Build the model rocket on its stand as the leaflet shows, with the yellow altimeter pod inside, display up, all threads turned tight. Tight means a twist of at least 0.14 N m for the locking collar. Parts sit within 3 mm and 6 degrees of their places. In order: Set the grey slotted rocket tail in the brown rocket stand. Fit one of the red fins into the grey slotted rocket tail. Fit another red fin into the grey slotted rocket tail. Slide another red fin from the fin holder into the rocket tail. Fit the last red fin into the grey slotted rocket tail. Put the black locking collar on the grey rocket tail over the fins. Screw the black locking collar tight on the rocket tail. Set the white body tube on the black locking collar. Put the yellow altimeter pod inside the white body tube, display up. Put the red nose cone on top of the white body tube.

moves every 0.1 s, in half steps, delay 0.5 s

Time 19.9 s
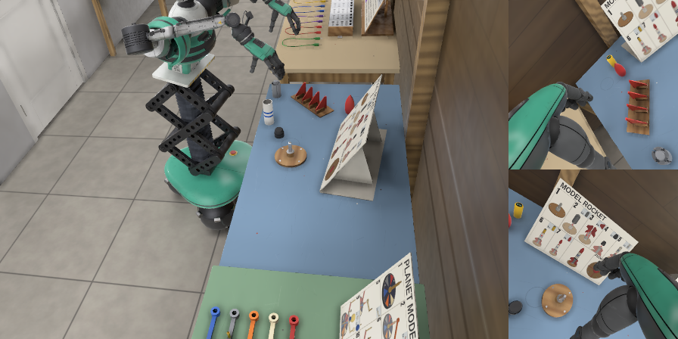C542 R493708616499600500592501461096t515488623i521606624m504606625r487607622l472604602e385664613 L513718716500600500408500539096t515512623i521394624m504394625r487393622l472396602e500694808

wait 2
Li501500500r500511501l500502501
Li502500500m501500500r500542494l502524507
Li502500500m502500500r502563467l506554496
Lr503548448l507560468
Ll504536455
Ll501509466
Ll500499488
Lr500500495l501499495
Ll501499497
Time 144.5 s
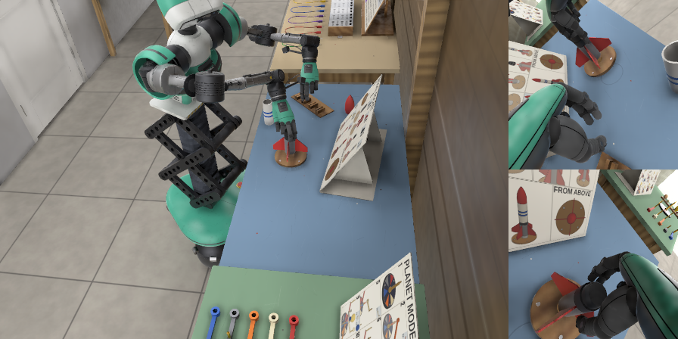C542 R508768599500600500541500409053t515513624i523580625m506581625r490541566l479540559e442686564 L530767663500600500517500598023t515472624i524434625m506434625r490460566l478461560e493739753

R501500498503416500500
R501496498503432500500
R500500500502440501500e495468509
R502498497500446500500 Le500498500
R505498496501450498500e493526487
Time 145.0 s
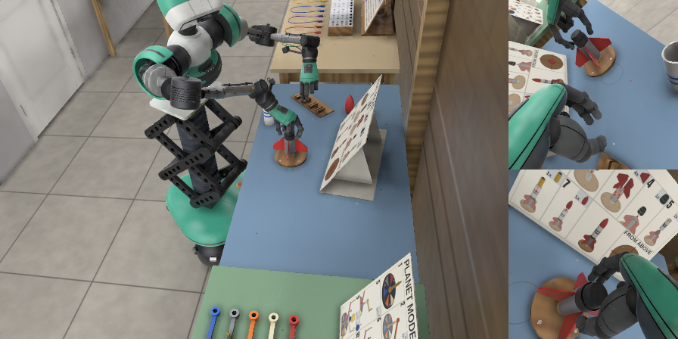C542 R508768600500600499598500481053t515513624i523580625m506581625r490541566l478539560e425683552 L530768663500600500517500598023t515472624i524434625m506434625r490460566l478461560e493739754

R504494498501450498500e479570468
R497504498500450500500e486592472
R501498498498444499500e495590484
R501502498500428500500e506594495
R501500498500412500500
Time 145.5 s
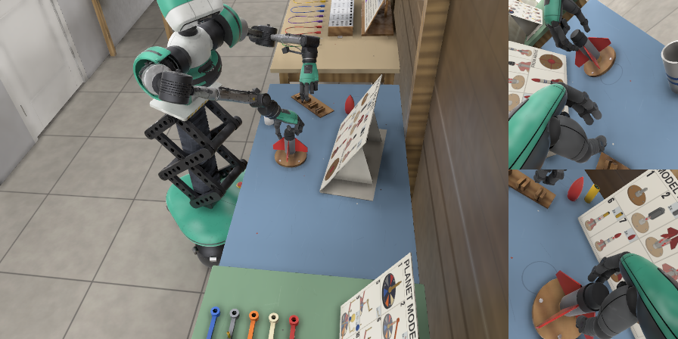C542 R508768600500600499591500541053t515513624i523580625m506581625r490541566l478539560e422679552 L531767663500600500517500598023t515472624i524434625m506434625r490460566l478461560e493738754

R500502500500402500500
R500500500500398500500
R500500500497398500500e581514552
R502500501497398500500
R502498501497398500500e582496571
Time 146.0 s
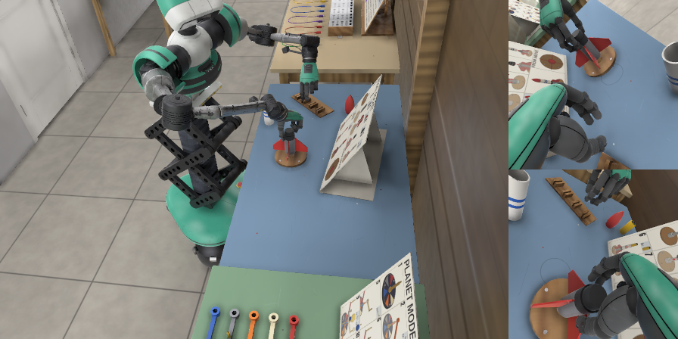C542 R508768599500600500554500584053t515513624i523580625m506581625r490541566l478539560e423702549 L530767663500600500517500598023t515472624i524434625m506434625r490460566l478461560e493738754

R500500500497396500500e575486576
R500500500496396499500
R500500500496402499500
R501500498494416501500e538486555
R502498497494436501500
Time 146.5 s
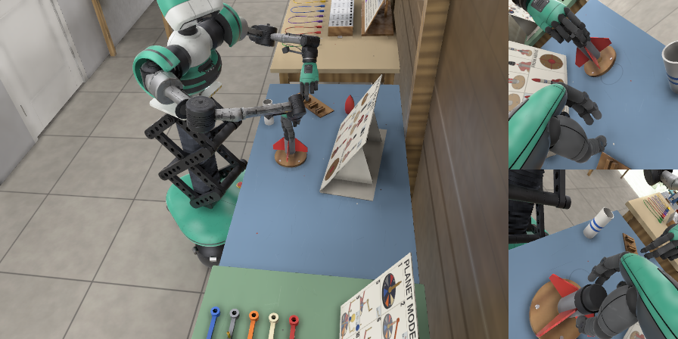C542 R508768599501600501463499593053t515513624i523580625m506581625r490541566l478539560e443707563 L530767663500600500517500598023t515472624i524434625m506434625r490460566l478461560e493739753

R502498497496466499500
R501498498496488499500
hold
hold
hold
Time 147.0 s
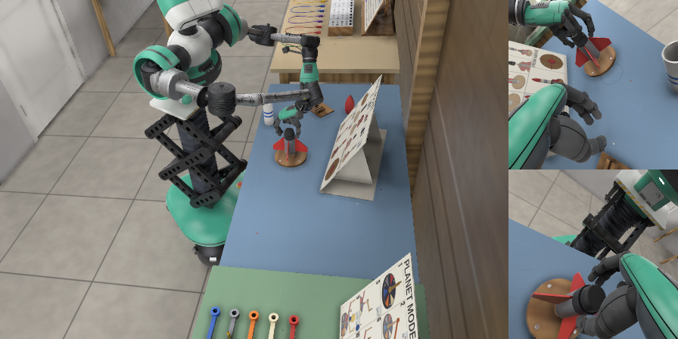C542 R508768600500600502405499533053t515513624i523580625m506581625r490541566l478539560e455704578 L530768663500600500517500598023t515472624i524434625m506434625r490460566l478461560e493739754

Rt500501500m500499500
Rt500505500i500495500m500495500
Rm500495500
Rt500505500i500495500m500495500
Rt500504500i500495500m500495500
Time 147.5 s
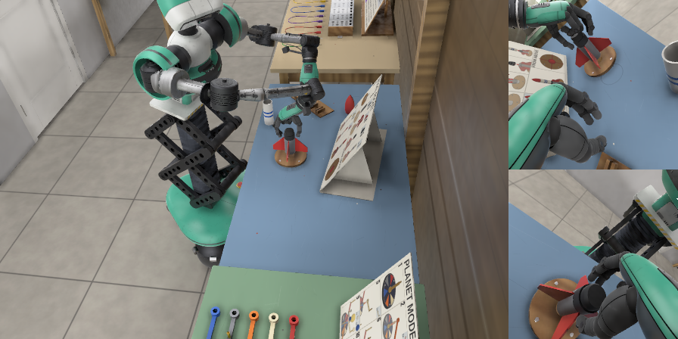C542 R508768599500600500403500523053t515513624i523580625m506581625r490541566l478539560e456704579 L530767663500600500517500598023t515472624i524434625m506434625r490460566l478461560e493739754

Rt500504500i500495500m500495500
Rt501500500i500495500m500495500
Rt500499500i500495500m500498500
Rt500506499i500498499m500497499
Rt501519496i499494498m500493497r500500497l501501498
R500500500t502528493i499489497m499488496
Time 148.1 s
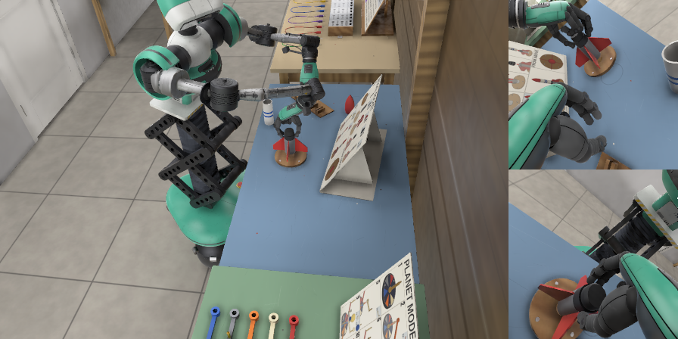C542 R508768599500600500403500523039t515519624i523573625m506573625r490541566l478539560e456704579 L530767663500600500517500598023t515472624i524434625m506434625r490460566l478461560e493739754

R500500500500516500500t502529492i499487497m499487495r500500497l501501497
R499498502501540498500i499486497m499486495r500500497
R497500500501566498500t503528492l500500498e478506463
R498500499503588500500m500486495r500500497l500500498
R500500500503598500500l500500498e449504435
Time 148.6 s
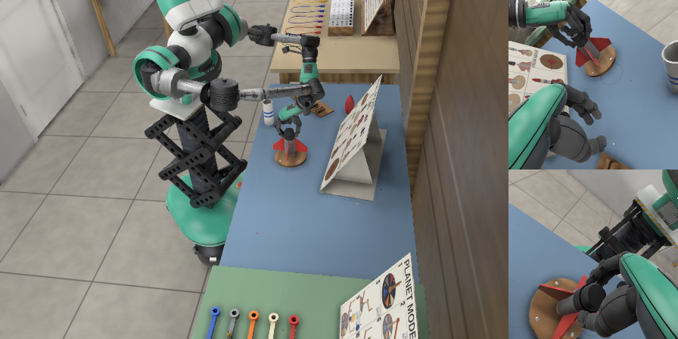C542 R508768599500600500403500523034t515521624i523570625m506571625r490541564l479540558e456704579 L530767663500600500517500598023t515472624i524434625m506434625r490460566l478461560e493739754

R500498500501600498500r500500497l500501498
R498498499501602498500
R498498499503602500500r500501498l500501498e424494431
R498498499503602500500
R498498499501602498500
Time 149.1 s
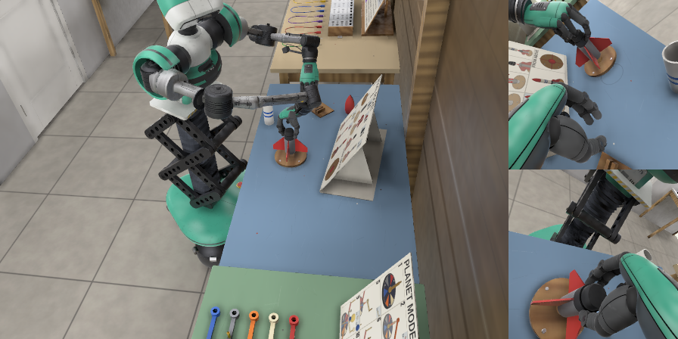C542 R508768599500600500436500577033t514521624i524569625m506570625r490540560l479540554e448705568 L530767663500600500517500598023t515472624i524434625m506434625r490460566l478461560e493738754

R497498500501600498500t505528491r499501499l500501499e426470458
R497498500501598498500e444450472
R497498500501588498500e463434486
R497498500501572498500t505528492i497486496r500501499
R496498502501560498500e497438508
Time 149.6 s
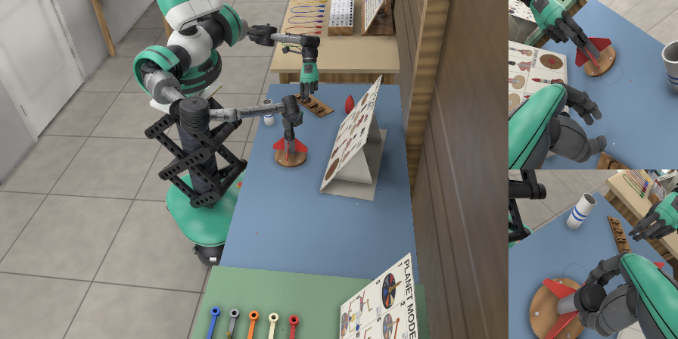C542 R509768599500600499526501597033t514521624i525569625m506570625r491541557l478541552e428704551 L530767663500600500517500598023t515472624i524434625m506434625r490460566l478461560e493739754

R496500502498556499500e506434515
R496500502500558500500
R497500500500558500500
R497500500500558500500
R499500502497570500500e522510507
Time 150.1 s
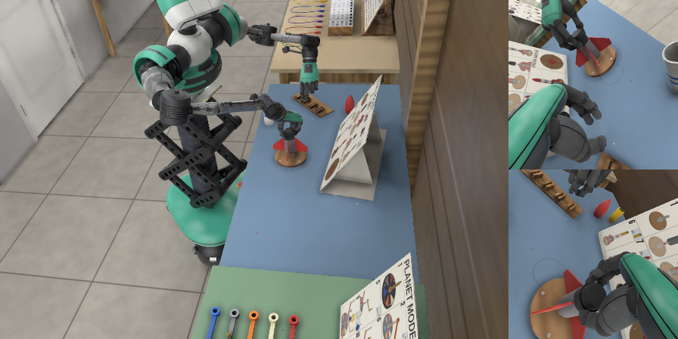C542 R509768599500600500585500553034t515522624i524570625m506570625r490543556l478542551e420689548 L530768663500600500517500598023t515472624i524434625m506434625r490460566l478461560e493738753

R499500502497588500500
R499500502500598500500e556510528
R499500502500602500500
R499500502499602502500e576510552
R499500502499600502500
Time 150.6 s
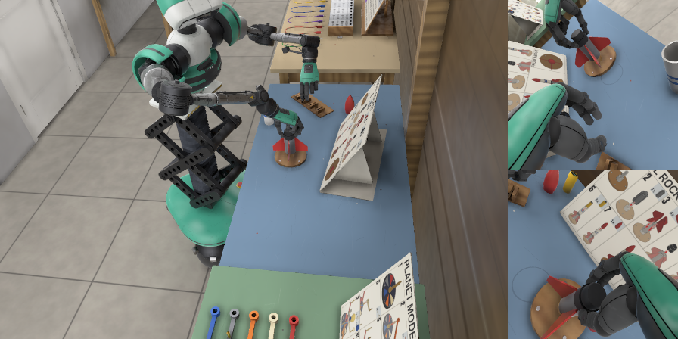C542 R508768599500600501600500498034t516522624i523570625m506570625r490543556l478542551e423685550 L530768663500600500517500598023t515472624i524434625m506434625r490460566l478461560e493738753

R499500502499600502500t502527492i498485496e569520558
R499500502499602502500
R498498503499592502500
R498498503499574502500e537522541
R498500503500548503500
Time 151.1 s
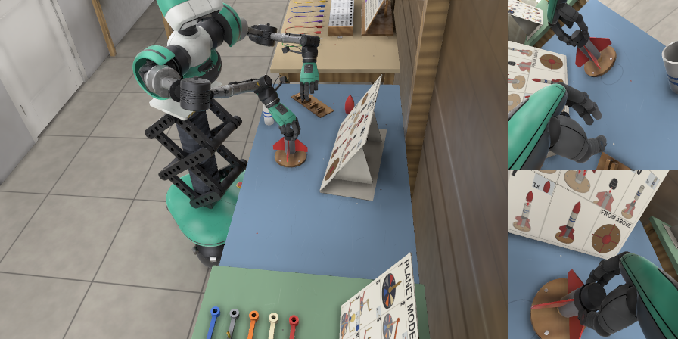C542 R508768599501600501558500418034t516522624i523570625m506570625r490543556l478542551e439689560 L530767663500600500517500598023t515472624i524434625m506434625r490460566l478461560e493738753

R496498502t508527492m500485495
R496498502500506500500
hold
hold
hold
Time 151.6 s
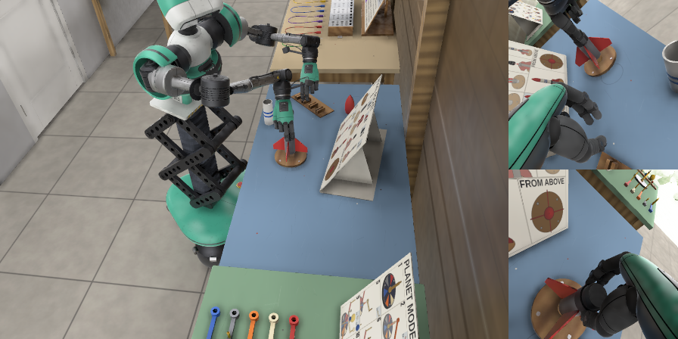C542 R509768599501600500488500401033t511522624i524570625m506571625r490543556l478542551e451695572 L531768663500600500517500598023t515472624i524434625m506434625r490460566l478461560e493738753

R498498503500508503500t509527492i497485496
R496498502500518503500
R496498502500524500500
R496498502500524500500t511527492
R496498502502516501500
Rt515527492m498484494
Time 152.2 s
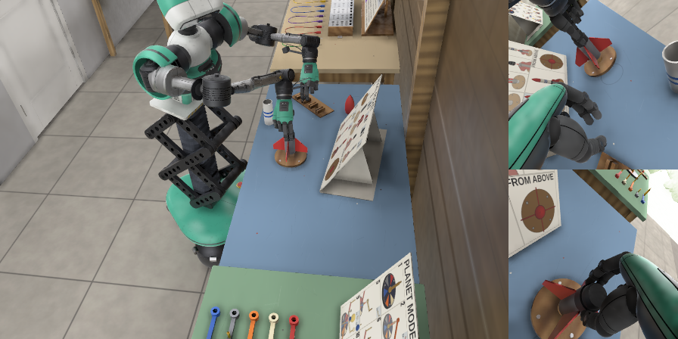C542 R509768599501600500485500401033t512522624i524570625m507571625r490543556l478542551e451695572 L530768663500600500517500598023t515472624i524434625m506434625r490460566l478461560e493738754

hold
hold
R495498504500488500500t516527492i496485496
R496498502500474500500
R496498502502468501500
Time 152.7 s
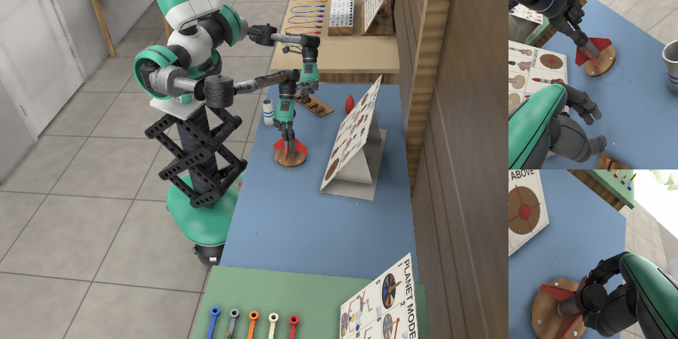C542 R509768599501600500470500405033t509523624i525569625m507571625r490543556l478542551e452697574 L531768663500600500517500598023t515472624i524434625m506434625r490460566l478461560e493738754

R496498502500470500500e491484488
R499498502500480500500
Ri497483495m500487495
R500498503
hold
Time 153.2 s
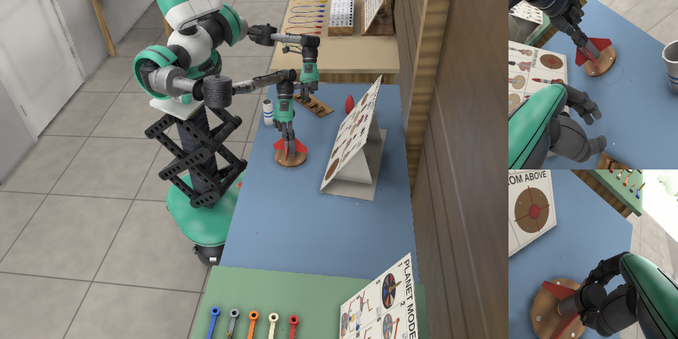C542 R508768599501600500486500401033t514522624i524570626m505570625r490543556l478542551e451696572 L530767663500600500517500598023t515472624i524434625m506434625r490460566l478461560e493738753

hold
R500498503499494502500t507528492m501487496
R500498503499486502500
R500498503500484500500
R500498503500484500500
R502498501500490500500t504527492
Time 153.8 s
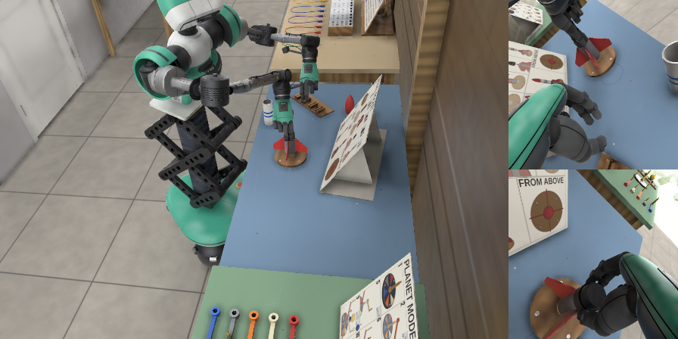C542 R508768599501600500495500400033t517522624i523570626m505569625r490543556l478542551e450694570 L530767663500600500517500598023t515472624i524434625m506434625r490460566l478461560e493739754

hold
Rt501527492
hold
R502498501500498500500
R502500501500494500500
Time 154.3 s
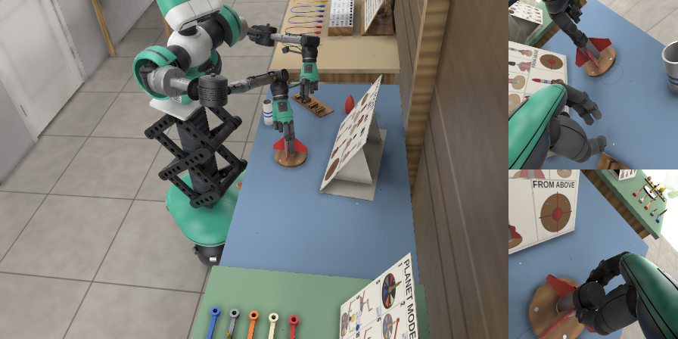C542 R508768599500600500507500400033t520522624i523571626m505569625r490543556l478542551e448693569 L530767663500600500517500598023t515472624i524434625m506434625r490460566l478461560e493739754

R502500501500490500500t500527492
R500498503500488500500
R500500503500488500500
R502500501t500524493i498484496m501489496
Rt500527492i498483495m501487495
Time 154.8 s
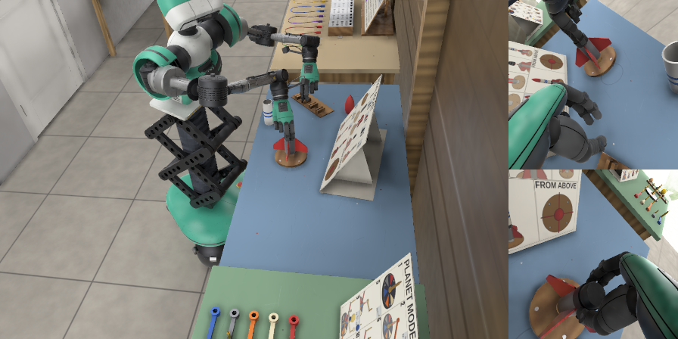C542 R508768599500600500509500400033t519522624i523571626m505569625r490543556l478542551e448693569 L530767663500600500517500598023t515472624i524434625m506434625r490460566l478461560e493739754

Rt499527492
hold
Rt499521495i498487497m500490497
Rt500507499i499496499m500497499
Rt501500500i500501500m500501500
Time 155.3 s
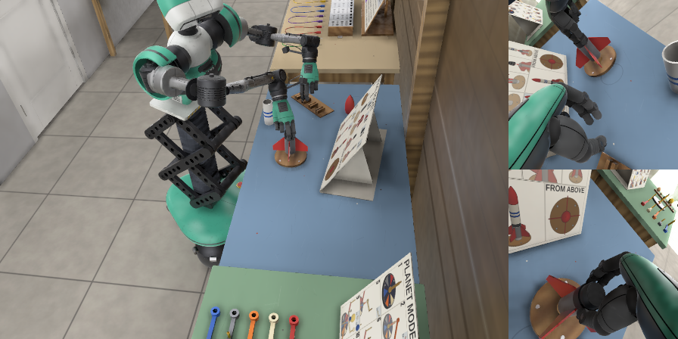C542 R508768599500600500516500401033t518522624i523571626m506569625r490543556l478542551e447692568 L530767663500600500517500598023t515472624i524434625m506434625r490460566l478461560e493739754

Rt501499500i500501500
Rt501498500i500501500m500501500
Rt500498500i500502500m500502500
Rt500495500i499505500m501506500r500499501l500499501
Rt499494500i499508500m501509500r500497503l500500503
Rt498496500i500504500m501506500r500498506l500499504
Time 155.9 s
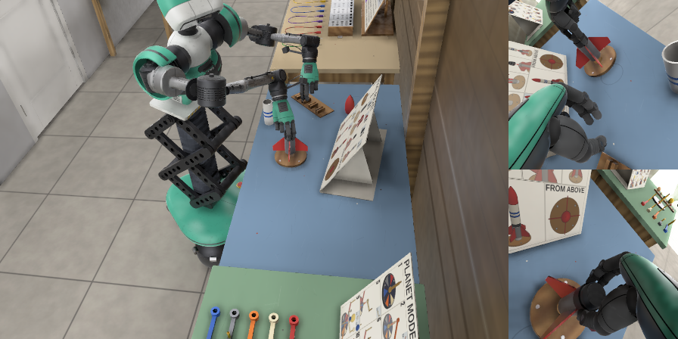C542 R508768599500600500516500401036t517521625i524573626m505571626r490543556l478542551e447692568 L530767663500600500517500598023t515472624i524434625m506434625r490460566l478461560e493739754

Rr500499504l501498506
Rm500499500r500500503l501498504
Rr500500502l500500502
Rt499500500r500500502l500500501
Rr500500502l500500501
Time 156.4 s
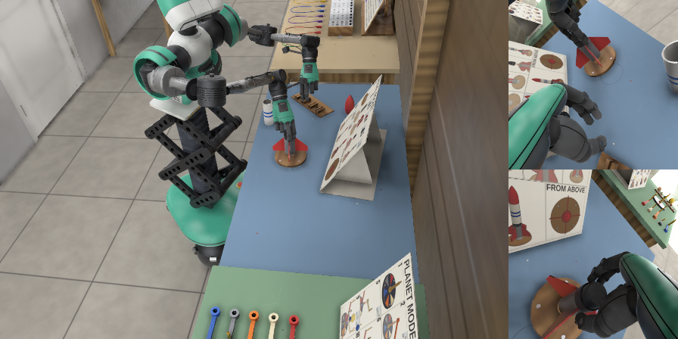C542 R508768600500600500516500401051t517514625i523580626m506580626r490540559l478542554e447692568 L530767663500600500517500598023t515472624i524434625m506434625r490460566l478461560e493739754

Rr500500502
R498494499t500498500i500502500m500503500r500500502
R498472499t500496500i500504500m500505500l501499501
R499450502500498500500r500500501
R496442512500492500500e491466498
R492444524500486500500e493464502
R487460540500476500500
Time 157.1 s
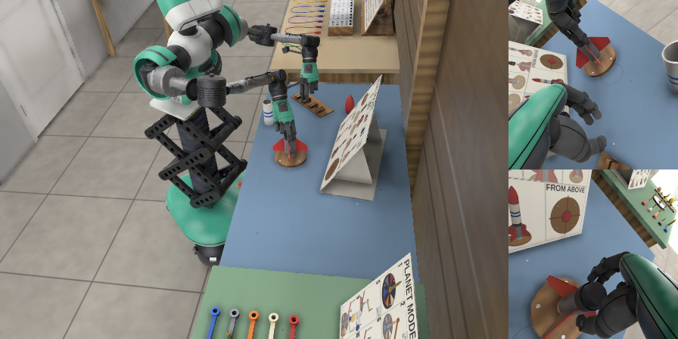C542 R508768599500600500516500401051t515514625i524580626m506580626r490540565l478540559e447692568 L530767663500600500517500598023t515472624i524434625m506434625r490460566l478461560e493739754

R483478555500466500500
R481486561500462500500
R479486560500462500500
R478488561500464500500
R481492561499464502500e506484512
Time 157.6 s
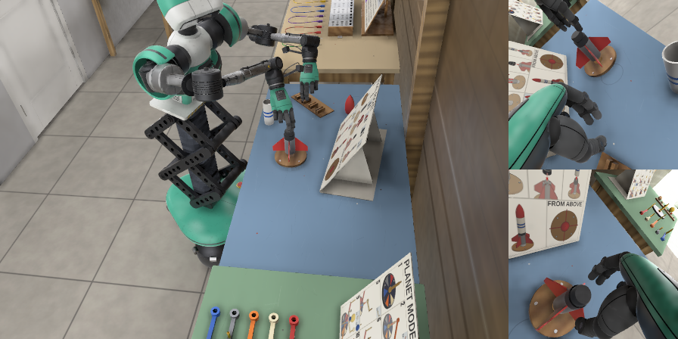C542 R507755604501600500527500404059t515510625i524584626m506584626r490540566l479539560e445685567 L530767663500600500517500598023t515472624i524434625m506434625r490460566l478461560e493739753

R481496561499462502500
R479498560500462500500
R479504560502464501500
R479508560502464501500
R479514560500462500500
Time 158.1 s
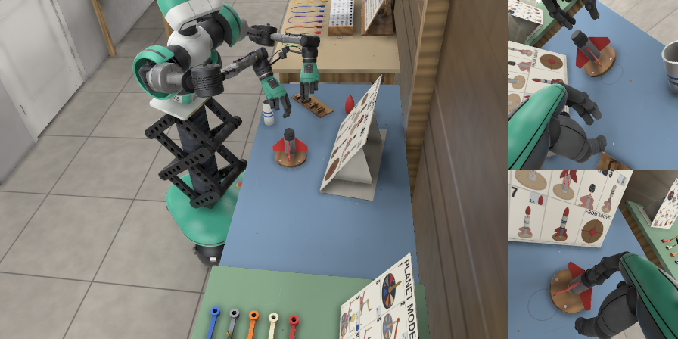C542 R501752621500600500558499419059t515510625i524584626m506584626r490540566l479539560e446682570 L530767663500600500517500598023t515472624i524434625m506434625r490460566l478461560e493738754

R481516561501462498500
R481520561502462501500e514502518
R479524560500464500500
R479526560500464500500
R479526560502464501500
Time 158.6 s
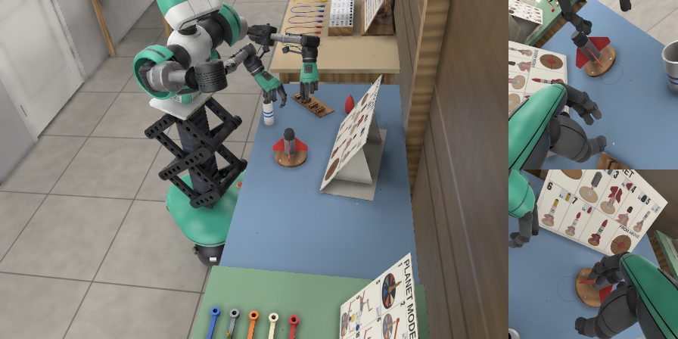C542 R496753637500600499583500444059t515510625i524584626m506584626r490540566l479539560e449682573 L530767663500600500517500598023t515472624i524434625m506434625r490460566l478461560e493738753

R482524557501466498500
R483520548501470498500
R490512530500480500500
hold
hold
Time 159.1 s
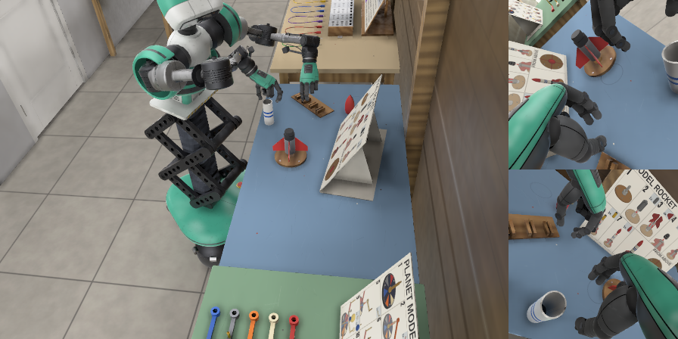C542 R491760654500600499597500476059t515510625i524584626m506584626r490540566l479539560e454684580 L530767663500600500517500598023t515472624i524434625m506434625r490460566l478461560e493738753

hold
R504516498e502502501
R508534499502502501500e506514505
R506540499e508520506
R503540500e508522506
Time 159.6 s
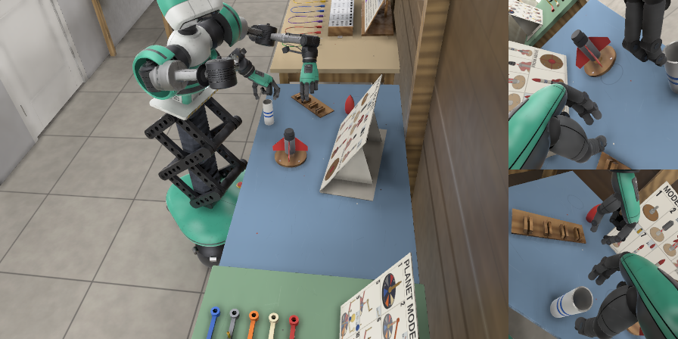C542 R488763661500600499600500491059t515510625i524584626m506584626r490540566l479539560e456686583 L530767663500600500517500598023t515472624i524434625m506434625r490460566l478461560e493738754

R503536500e507518508
R500534500
R497520500
hold
hold
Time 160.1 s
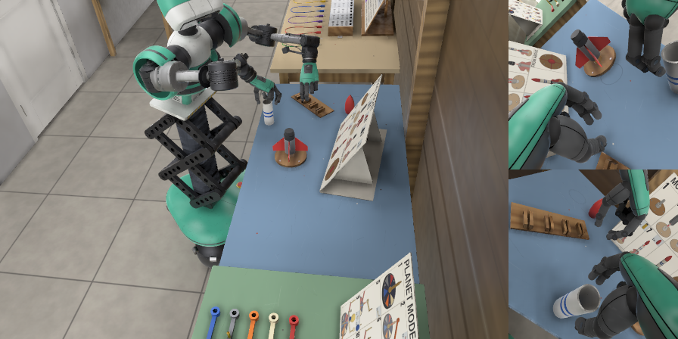C542 R490771660500600500600500490059t515510625i524584626m506584626r490540566l479539560e457689584 L530767663500600500517500598023t515472624i524434625m506434625r490460566l478461560e493739754

hold
Rt500505500i500496500m500495500
hold
Rt500505500i500496500m500495500
Rt500504500i500495500m500494500
Rt500504500i500495500m500494500
Rt500504500i500494500m500494500
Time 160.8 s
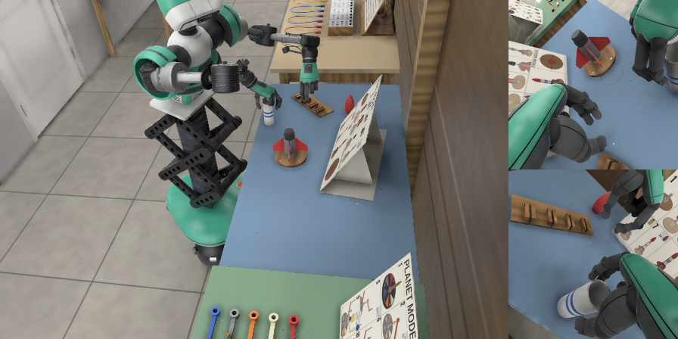C542 R489775660500600500600500490058t515510625i524584626m506584626r490540566l479539560e458692585 L530767663500600500517500598023t515472624i524434625m506434625r490460566l478461560e493739754

Rt500504500i500494500m500494500
Rt500505500i500494500m500494500
Rt500500499i500494500m500499500
Rt500506499i500497499m500497499
R500500500t501515497i499495498m500493497r500501498l500500498
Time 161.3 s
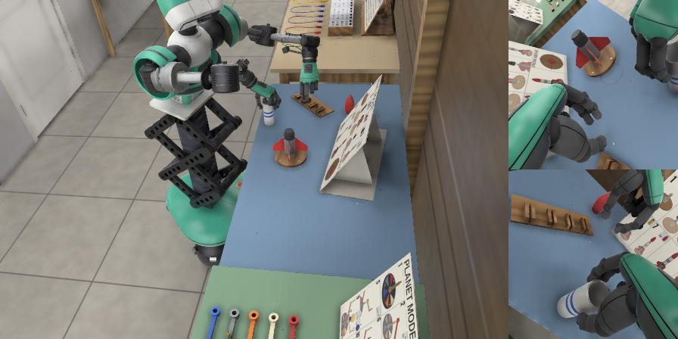C542 R489775660500600500599500490042t515518625i524576626m506574626r490540566l479539560e458692585 L530767663500600500517500598023t515472624i524434625m506434625r490460566l478461560e493739754

Rt502522495i499492497m500491496r500500497
R501486498t502517497i499493499m500493498r500500497l501500497
R501464496i499493499m500493498r500500497
R505446484r500500497l501501497
R511438463t501515497i499492498r500500497e469456458
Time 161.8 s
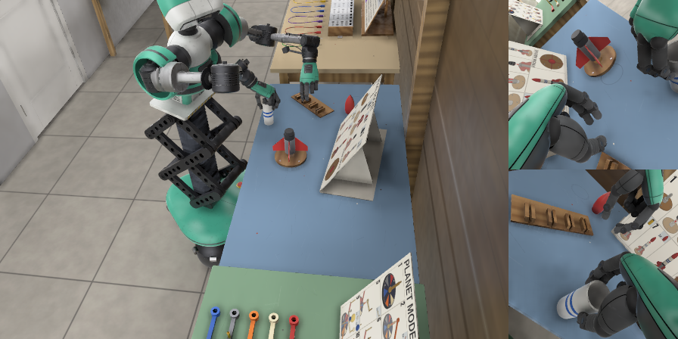C542 R490775660500600500599500490037t515518624i524570626m506570626r490540566l479539560e458692585 L530767663500600500517500598023t515472624i524434625m506434625r490460566l478461560e493739754

R516434444
R519432433m499492497r500501497l500500498
R519434429
R523434427
R525436426r499501498l500501498e435470447
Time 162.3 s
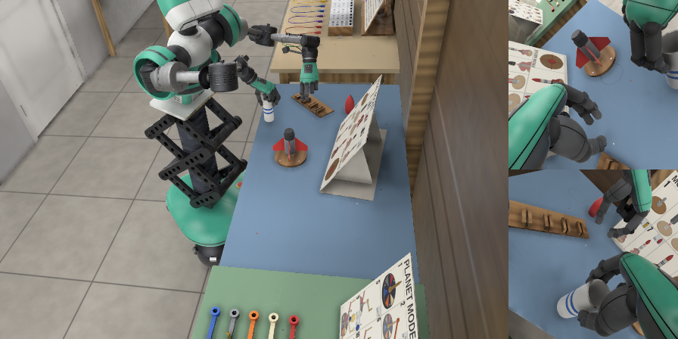C542 R491767658500600500599500490035t515520624i524571626m507570626r490540561l479540555e454686580 L530767663500600500517500598023t515472624i524434625m506434625r490460566l478461560e493739754

R524440423
R525446418
R526454414t501517496i499492498r500502499l500501499
R526462411t501518496i499491498m500492497
R527468410t501519496m500491497e446504468
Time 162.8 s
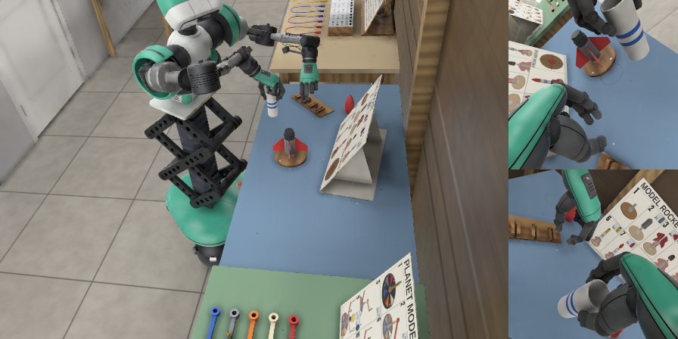C542 R496749639500600500599500490035t515520624i524570625m506570625r491541558l479540553e438677563 L530768663500600500517500598023t515472624i524434625m506434625r490460566l478461560e493739754

R529476411t502521495i499490498m500490497e454502477
R527484412t502522495i498489498
R521502433
R511526466
R503532490498500499500
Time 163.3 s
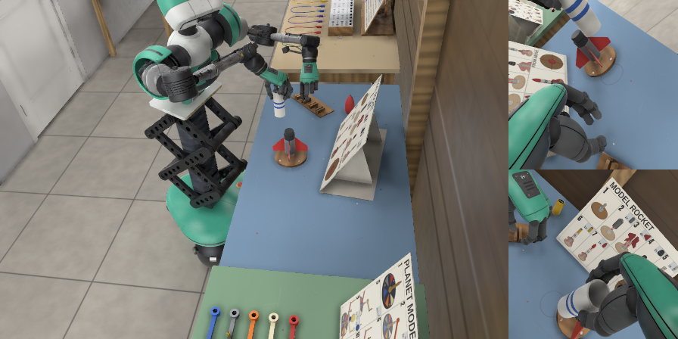C542 R503737616500600501600501490035t515520624i524570625m506570625r490543556l478542551e422676553 L530767663500600500517500598023t515472624i524434625m506434625r490460566l478461560e493738754

R498518499
hold
hold
R500498500
R503502500
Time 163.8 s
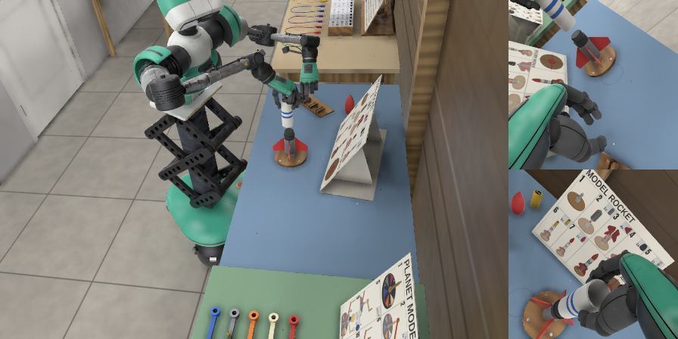C542 R508738599499600501600501490035t515521624i523570626m506570625r490543556l478542551e417680549 L530767663500600500517500598023t515472624i524434625m506434625r490460566l478461560e493739754

R505508496503500500500
R504516495504500498500
R502520497
R500524500
R499526502
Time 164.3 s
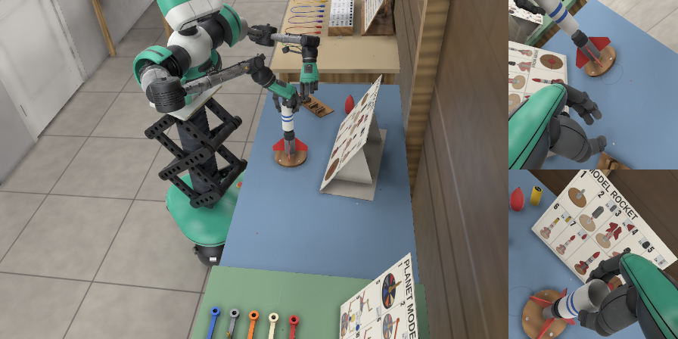C542 R508739599500600500600500490035t515521624i523570626m506570625r490543556l478542551e417681549 L530767663500600500517500598023t515472624i524434625m506434625r490460566l478461560e493739754

R499522502
hold
hold
hold
Rt500511498i500494499m500495499
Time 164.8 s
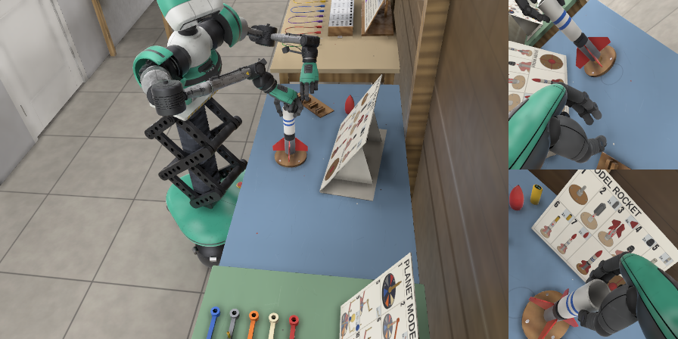C542 R509745599501600502600500490035t515521624i523570626m506570625r490543556l478542551e417684548 L530767663500600500517500598023t515472624i524434625m506434625r490460566l478461560e493739754

Rt501500500i500499500m500499500
Rt500499500i500501500m500501500
Rt500499500i499502500m500502500
Rt500499500i500502500m500502500
Rt500498500i500503500m500503500
Rt500494500i500507500m500507500r500498504l500499503
R500500500t500496500r500499504
Rt500498500r500498507l501498506
Rr500500504l500499503
Rr500501503l500500503
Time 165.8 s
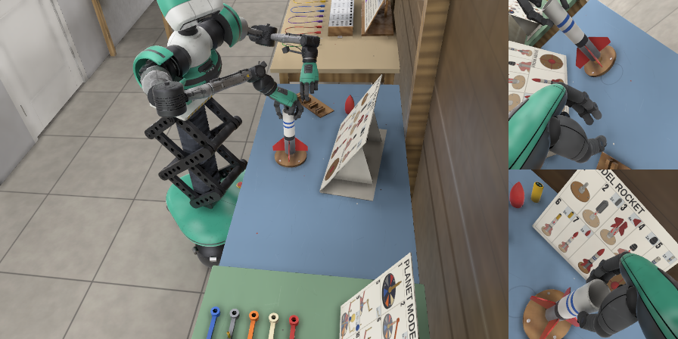C542 R509746599501600502600499490040t515518624i523573626m506573626r490543556l478542551e418684548 L530767663500600500517500598023t515472624i524434625m506434625r490460566l478461560e493739754

Rr500500502l500500502
hold
Rl501500501
Rr500499501l501500501
R500486500t500496500i500504500m501505500 L518500499500494500500t500505500i500495500m500495500
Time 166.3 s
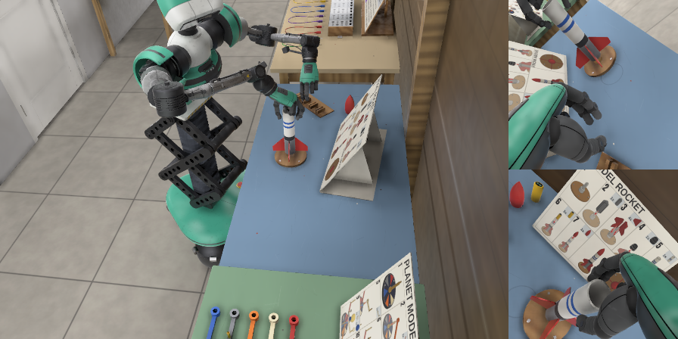C542 R509746599501600502600499490051t515514624i523580626m506579626r490541563l478540556e418684548 L530767663500600500517500598023t515472624i524434625m506434625r490460566l478461560e493739754

R500462500r500499501e496480502 L548498497500484500500t500511500i500489500m500489500
R498444499r500500501l500499501e491470505 L575496495500474500500t500513500i500487500m500487500
R497436498 L595494495500466500500
R487448480 L606496494500464500500t500505500
R472466451 L610494492498464499500
R456490426 L607494492500464497500
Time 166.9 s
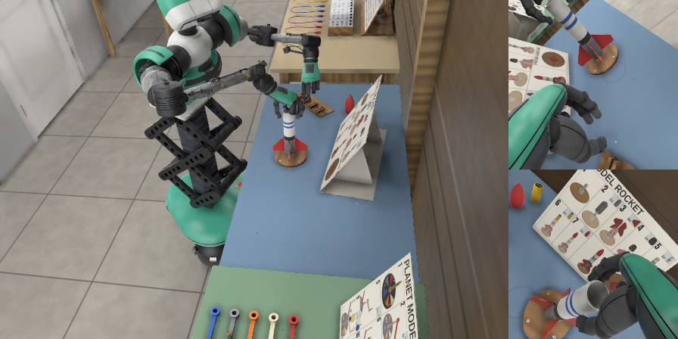C542 R509743599501600502600499490057t515511625i523583626m507583626r490540565l479540559e417683548 L535767663500600500512500599033t515477625i524429625m506429625r490460566l478461560e494739752

R449500412499500502500 L606492491500462497500
R446506410e412524483 L607492492500462497500
R447508411e415524490 L609494493500462497500
R447506411e418530495 L606498494500464497500
R449508410499500502500e423534498 L599506493500466497500
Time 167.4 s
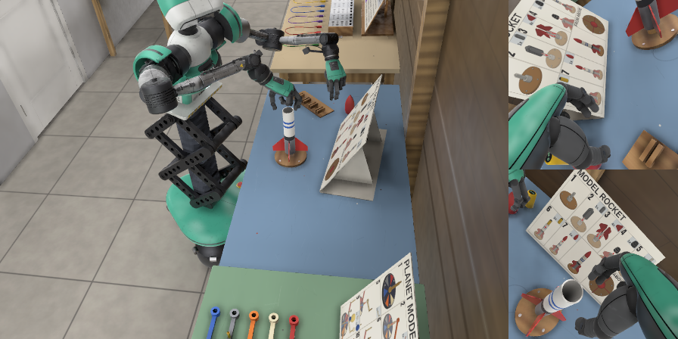C542 R504732589501600502600499490059t515510625i523583626m507584626r490540566l479539560e406681546 L563767661499600500480500598052t515487625i524420625m506420625r490460566l478461560e503739740

R447506408e428530505 L578518494500474497500
R446506410e433528509 L545536497501484496500
R451506419499500502500e444524510 L518536499501492496500
R460504434 L504518501
R473502456
